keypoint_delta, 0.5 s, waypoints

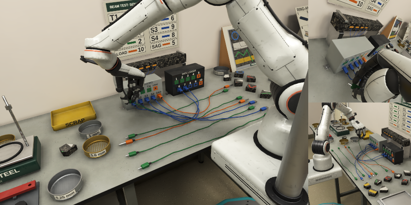R -148 423 811, -3 100 2, 59 0 81, 9, tips 21 51 177, 34 80 178, 9 82 178, -14 60 80, -31 59 72. Base. Camera 539, -4 49 87, 100 9 0

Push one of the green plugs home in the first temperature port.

R509499532504501516505501489t503530489i497487495m499487494r500500500l501500500 B500500500
